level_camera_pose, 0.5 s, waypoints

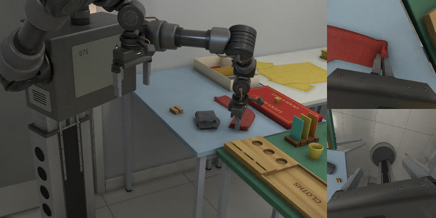R -80 442 1071, 0 100 0, -64 0 -77, 110. L 346 807 1523, 4 99 10, -39 11 -91, 6. Base. Camera 822, 1 43 90, 100 -3 0
R480610518500600500436500423110 L586702631504599510461511409006 B500500500

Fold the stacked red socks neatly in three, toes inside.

L587701633504600509461510409001
